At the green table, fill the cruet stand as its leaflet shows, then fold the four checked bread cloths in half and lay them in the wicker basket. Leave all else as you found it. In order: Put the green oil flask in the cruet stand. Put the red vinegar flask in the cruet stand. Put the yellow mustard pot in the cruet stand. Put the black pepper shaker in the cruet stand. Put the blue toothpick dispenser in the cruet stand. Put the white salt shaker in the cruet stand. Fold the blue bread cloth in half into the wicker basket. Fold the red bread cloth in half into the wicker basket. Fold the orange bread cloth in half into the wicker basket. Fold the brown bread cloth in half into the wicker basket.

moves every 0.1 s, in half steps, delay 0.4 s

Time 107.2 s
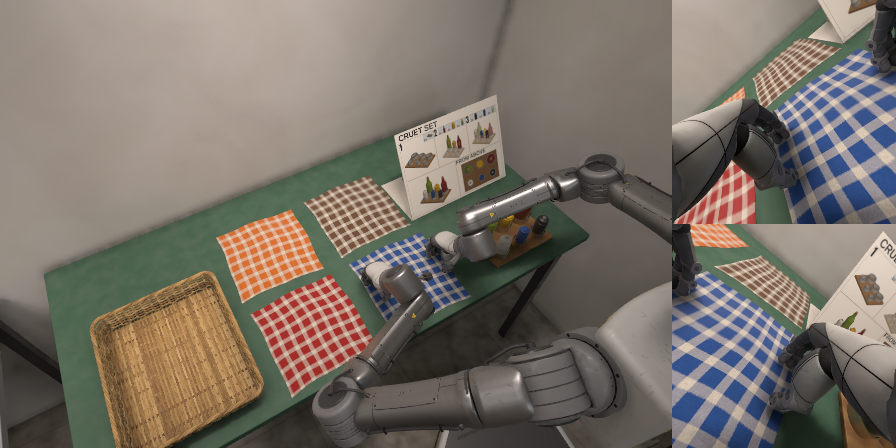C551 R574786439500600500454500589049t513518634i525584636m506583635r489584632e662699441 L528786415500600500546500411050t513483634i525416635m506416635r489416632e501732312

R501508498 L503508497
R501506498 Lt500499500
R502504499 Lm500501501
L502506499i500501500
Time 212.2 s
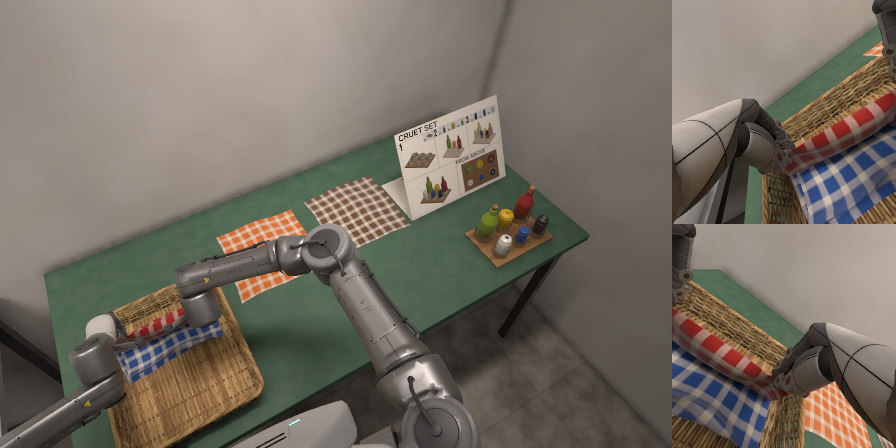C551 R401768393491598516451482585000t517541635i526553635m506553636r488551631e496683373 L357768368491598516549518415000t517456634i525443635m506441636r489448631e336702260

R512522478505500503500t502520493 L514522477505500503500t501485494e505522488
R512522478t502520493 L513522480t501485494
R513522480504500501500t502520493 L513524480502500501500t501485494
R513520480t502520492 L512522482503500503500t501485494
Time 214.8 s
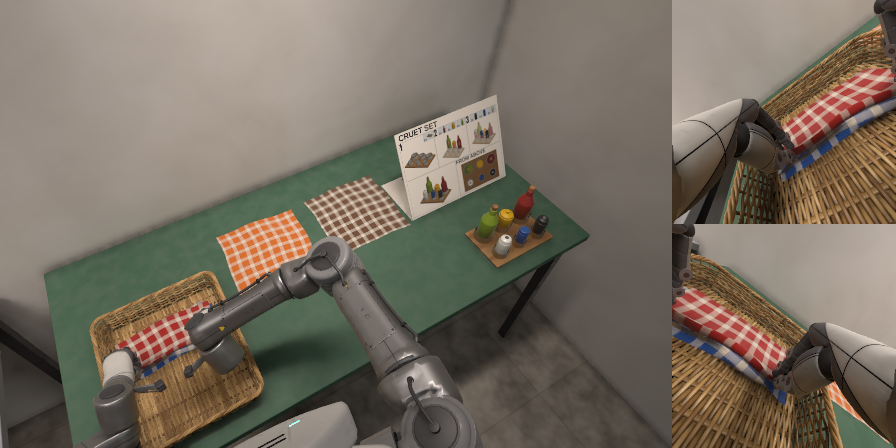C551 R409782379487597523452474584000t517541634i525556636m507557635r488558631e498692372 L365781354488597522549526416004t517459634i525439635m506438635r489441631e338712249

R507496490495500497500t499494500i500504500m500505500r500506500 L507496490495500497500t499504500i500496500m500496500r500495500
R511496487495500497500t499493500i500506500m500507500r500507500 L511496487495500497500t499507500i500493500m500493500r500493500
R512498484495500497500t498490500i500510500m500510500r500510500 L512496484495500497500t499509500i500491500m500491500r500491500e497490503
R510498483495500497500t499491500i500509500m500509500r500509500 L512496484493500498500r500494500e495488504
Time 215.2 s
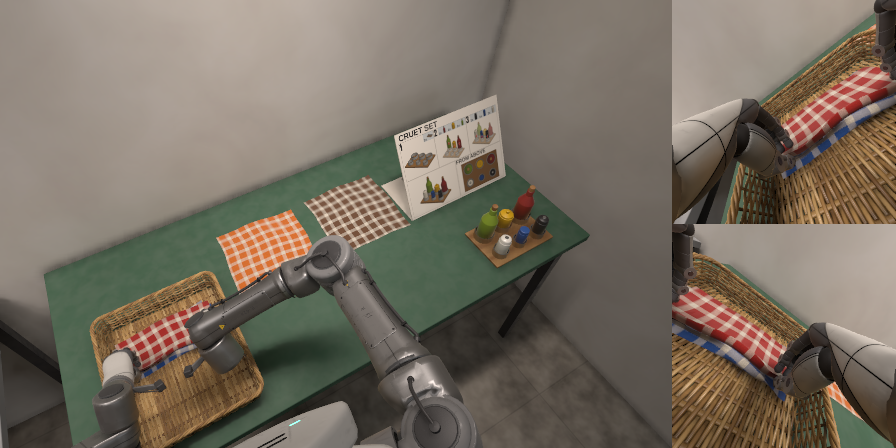C551 R410781378489597520452477584007t517540634i525563635m507562635r488562631e498691372 L366781353489597520549523416013t516464634i525435635m506435635r489435631e338711249

R510498485495500497500 L510496485493500498500e497490503
R512488484493500498500t500499500i500500501m500501500r500501500 L510488483493500498500t500500499i501500500m500499500e496486499
R514468482493500496500t500498500i500502500m500502500r500502500 L511468480493500496500t500501500i500499500m500499500r500499500e491472498
R511450480493500496500 L512452482493500496500e487460499
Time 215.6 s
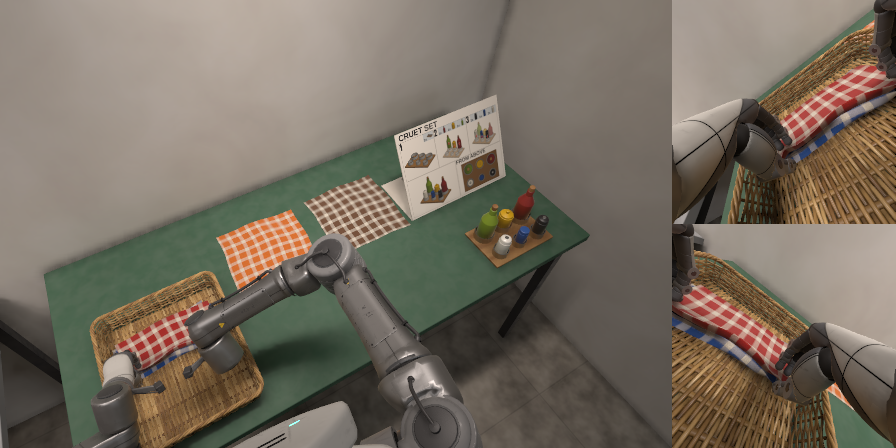C551 R411781375491598517451481585023t515531634i525571635m507571635r488571631e498691373 L367781350491598517549519415028t515471634i525427635m506427635r489426631e337709249

R507444488493500496500i500502500 L509444489493500496500
R505446495490500494500 L505446495491500496500
R504448499490500494500 L502446499491500496500
R500446500493500496500 L502446501492500494500
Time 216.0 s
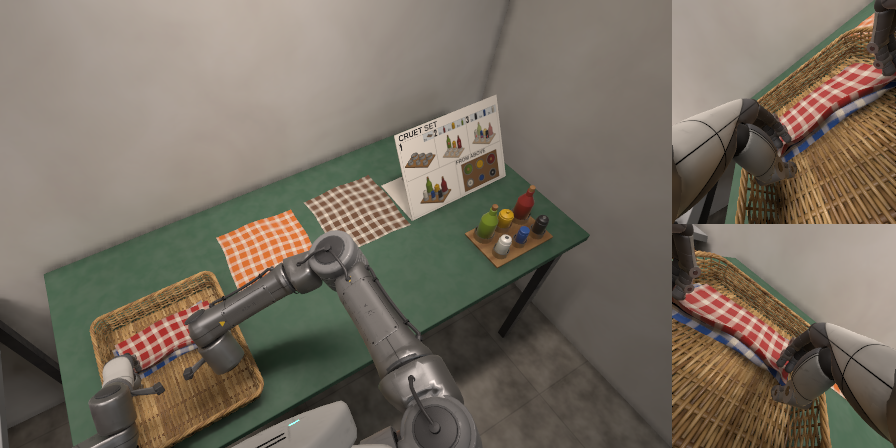C551 R413777371493599512451486586031t515527634i525574635m507574635r488575631e500686374 L369777346494599511550513414032t515473634i525425635m506425635r489424631e335704248

R499448504493500496500 L499448504493500496500
R498450507493500496500 L496448509493500498500
R497452511493500496500 L496450509493500498500
R497458511495500497500 L498458509495500497500
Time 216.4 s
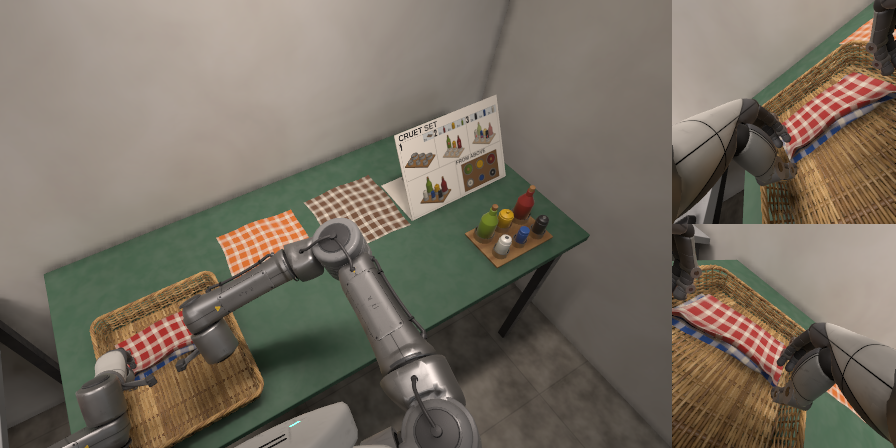C551 R414767370496600507450492587033t515526634i525576635m507576635r488577631e501680375 L370768345496600506550507414033t514474634i525425635m506424635r489424631e334697249

R499476504 L499476504
hold
hold
hold
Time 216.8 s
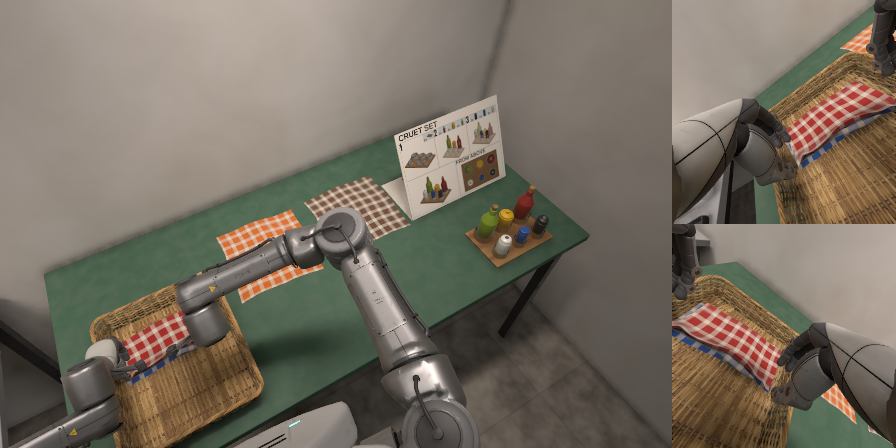C551 R413756372500600501450499587033t515526634i525576635m507576635r488577631e503672376 L369756346500600501550501414033t514474634i525425635m506424635r489424631e333688251

hold
hold
hold
hold
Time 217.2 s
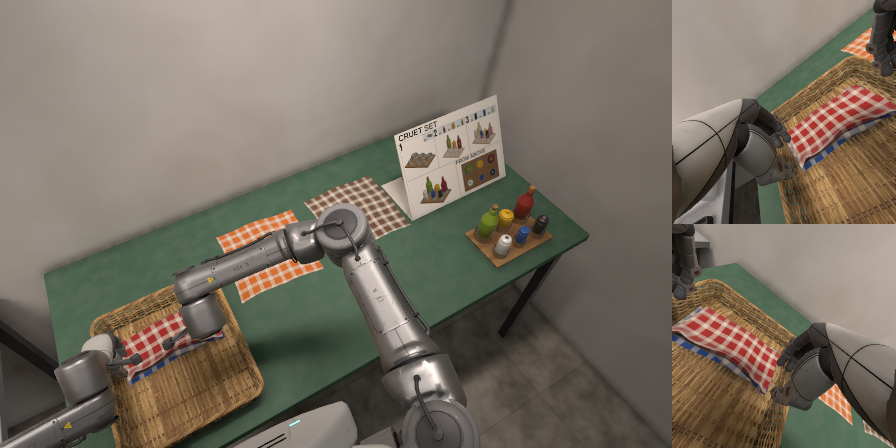C551 R413754372500600501450499587033t515526634i525576635m507576635r488577631e503671376 L369754347500600500550500413033t514474634i525425635m506424635r489424631e333688251

B500498501
B502490504
B506478508
B509464513
R510500506 B512453517
R509500504 L509496504 B514445520
B516440522
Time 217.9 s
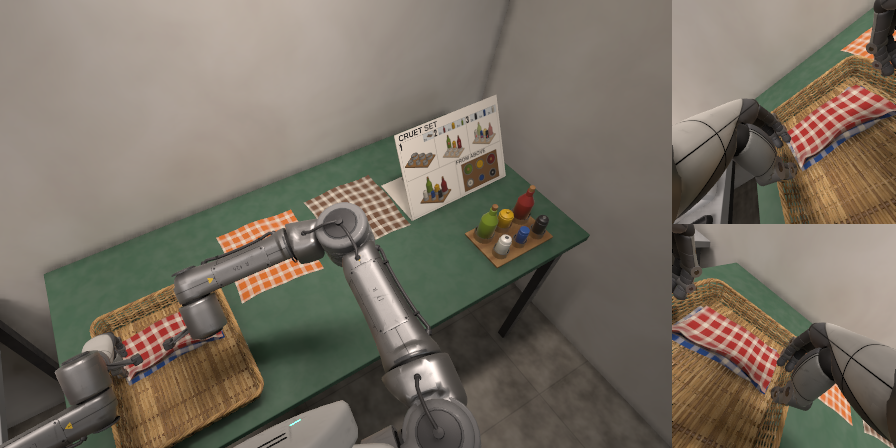C551 R414754373500600501449499586033t515526634i525576635m507576635r488577631e505671379 L370755347500600501551500414033t514474634i525425635m506424635r489424631e336688252

B516438523
B515439522
B514444521
B512452518
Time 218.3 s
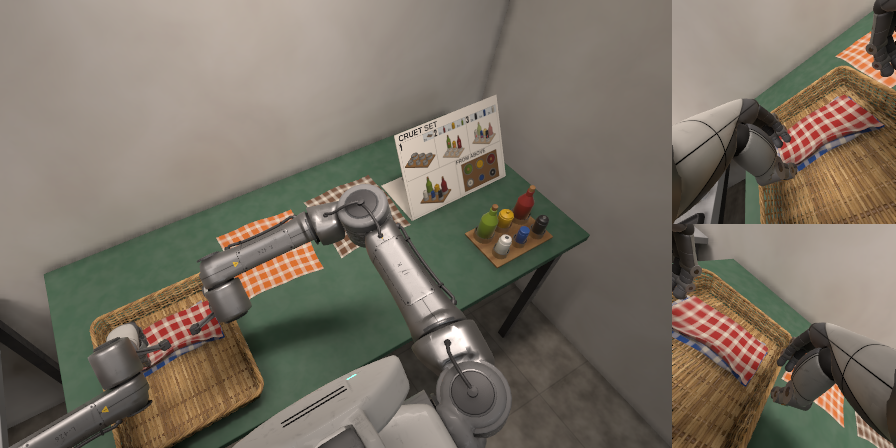C551 R427755383500600501445499583033t515526634i525576635m507576635r488577631e516671393 L384754355500600500556500417033t514474634i525425635m506424635r489424631e354688257

B510462514
B507474509
B503488504
hold
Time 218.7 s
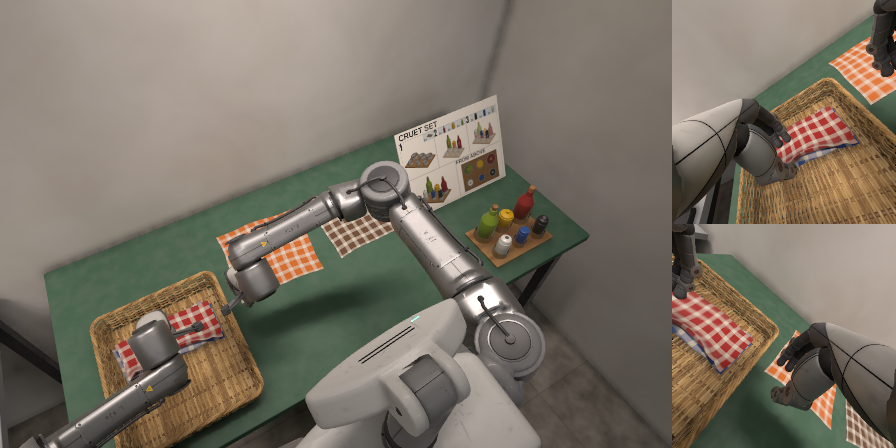C551 R438755394500600500439499580033t515526634i525576635m507576635r488577631e526671408 L398754363500600500561500421033t514474634i525425635m506424635r489424631e373688262

hold
hold
hold
hold
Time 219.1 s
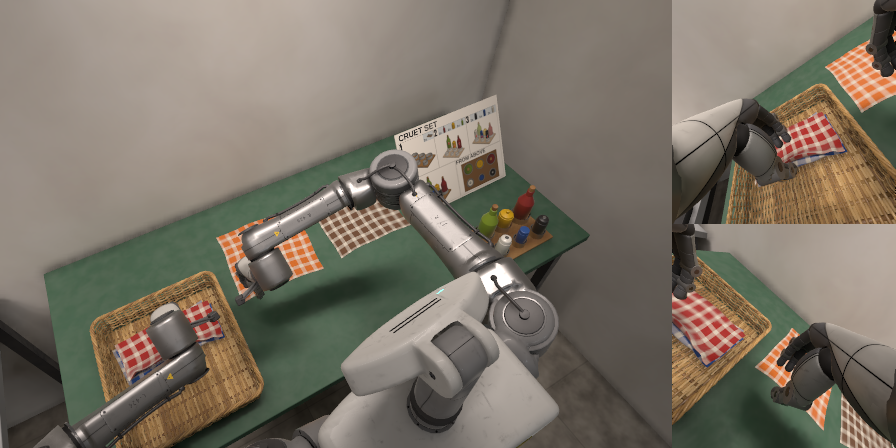C551 R441755397500600500438499579033t515526634i525576635m507576635r488577631e529671413 L401754366500600500562500422033t514474634i525425635m506424635r489424631e379688265

hold
hold
hold
hold
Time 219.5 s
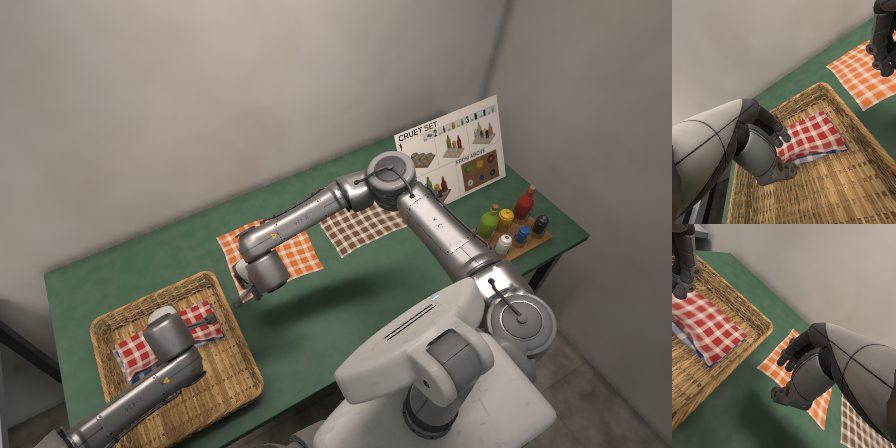C551 R441755396500600501438499579033t515526634i525576635m507576635r488577631e529671413 L401754365500600500562500422033t514474634i525425635m506424635r489424631e379688265

hold
R508498512t500501500i500499500r500499500 L506498513t500499500i500501500m500501500r500501500
R511498526t500506499i500497499m500499500 L510498528500502500500
R516500543498502499500t500501500i500499500 L516498548498502499500
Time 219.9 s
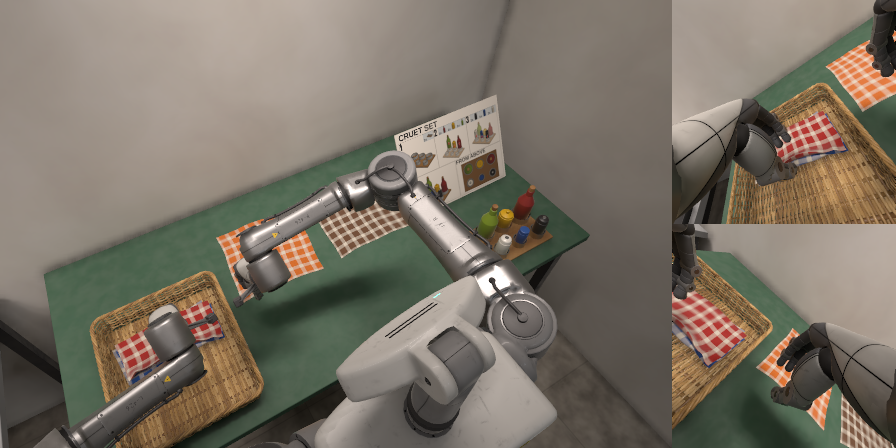C551 R440755396500600501438499579033t515526634i525576635m507576635r488577631e529671413 L401754365500600500562500422033t514474634i525425635m506424635r489424631e379688265

R522500556498504499500 L517498562498502499500
R525500566498504499500 L518500572498504501500
R526500572498504499500 L522500577498504501500
R527500573498504499500 L522498579498504499500
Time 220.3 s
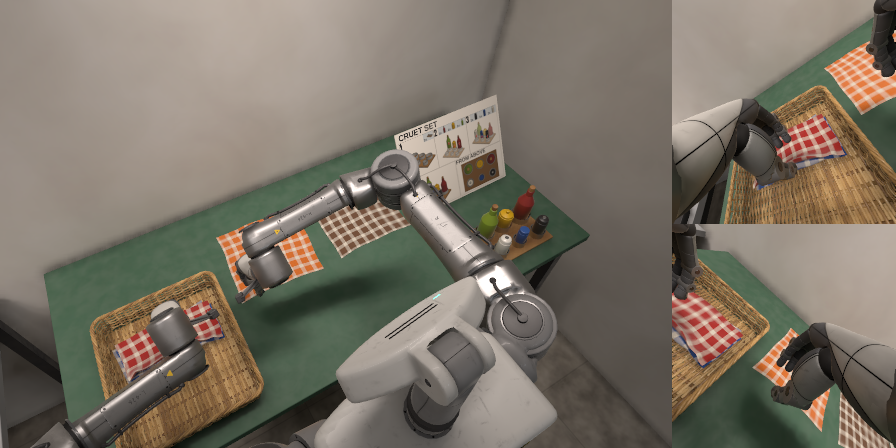C551 R442755401500600500439500579029t515529634i525574635m507575635r488576631e532671415 L402754370501600500561499421032t515473634i525425635m506425635r489425631e379690271

R528498575498504501500 L522498579e518512580
R525498574498504501500 L521498581500504500500e523510583
R525498574498504499500 L521498581500504500500e524508578
R527500573 L523498581499504498500
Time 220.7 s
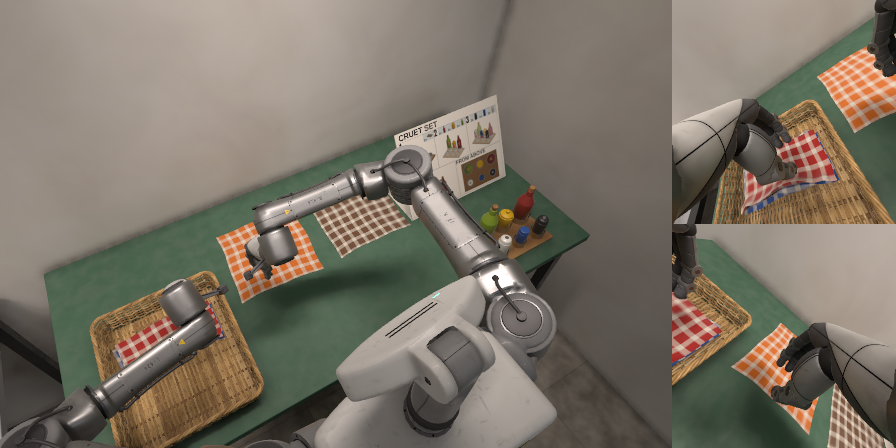C551 R447755416502600498441503581031t515527634i525575635m507575635r488576631e540672418 L405755387502600497559497420032t515473634i525425635m506425635r489425631e381694287

R528500575498504499500 L522500579499504498500
R527500573 L520498579500504500500
R527502573498504499500 L520500579498504501500
R526506572 L522506579
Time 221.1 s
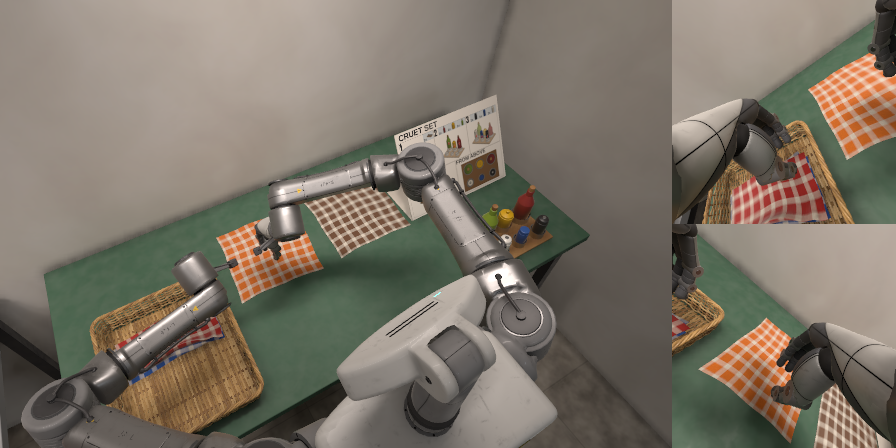C551 R451755432503600496443505582031t515527634i525575635m507575635r488576631e547673421 L409755404503600496557495418032t515473634i525425635m506425635r489425631e386695303

R525512572500504500500 L522512577499504498500
R523516566500504500500 L518518572
R523520558 L517520566500502500500e551508563
R518520549500502500500 L515520554
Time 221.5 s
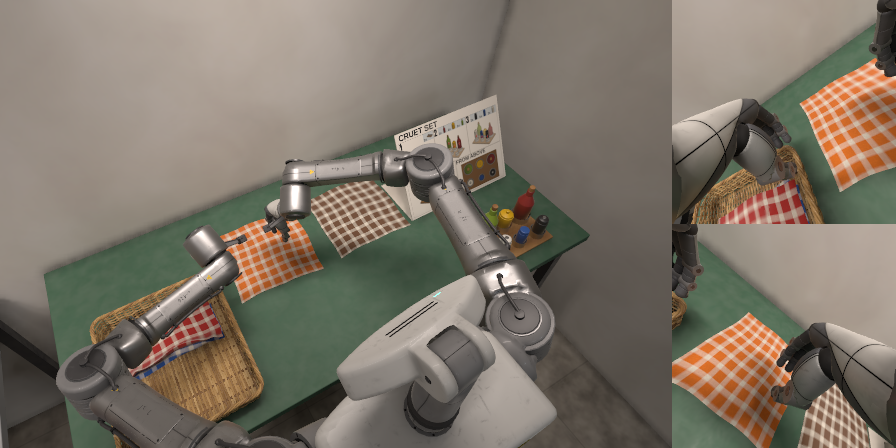C551 R456756448504600494445507583031t515527634i525575635m507575635r488576631e551675422 L413756421503600494555493417032t515473634i525425635m506425635r489425631e394697319

R515518539 L514518542
R510514528500502500500 L508514529502500499500
R507508519 L506508521
R504504507500500500500 L503504510
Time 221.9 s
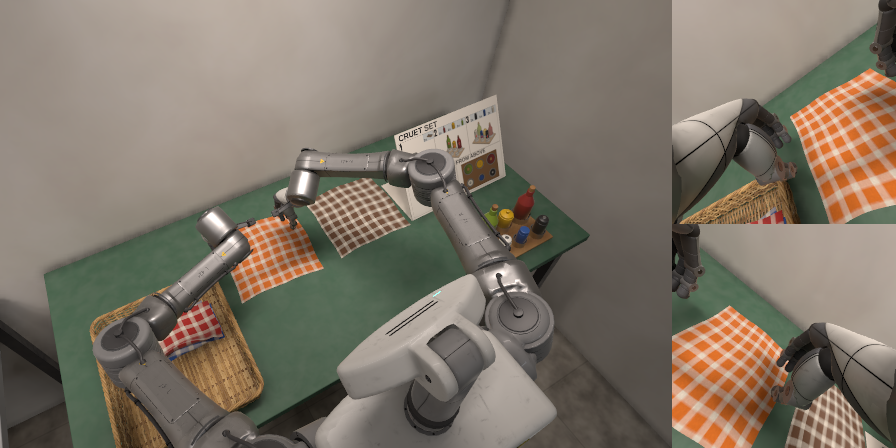C551 R461761462504600493447508584031t515527634i525575635m507575635r488576631e553680422 L417760436504600492553491416032t515473634i525425635m506425635r489425631e403698331

hold
hold
hold
hold
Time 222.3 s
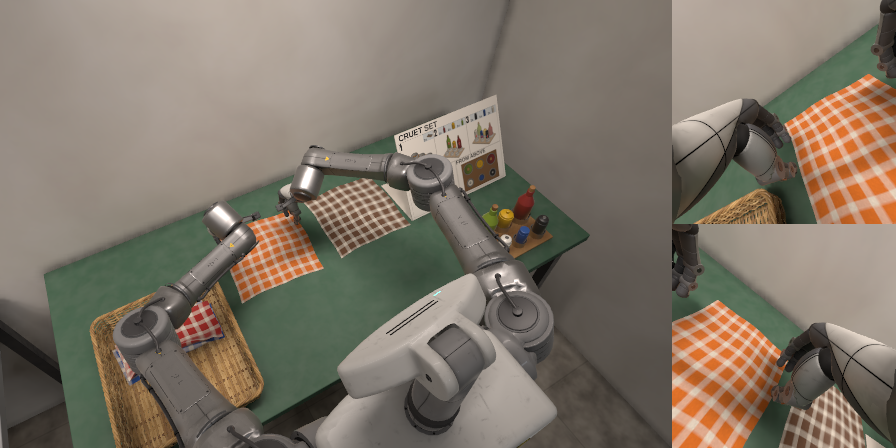C551 R462763467505600492447509585031t515527634i525575635m507575635r488576631e552683422 L418763441505600492553491416032t515473634i525425635m506425635r489425631e408700336

hold
R501496496 L499498496
hold
R499496496
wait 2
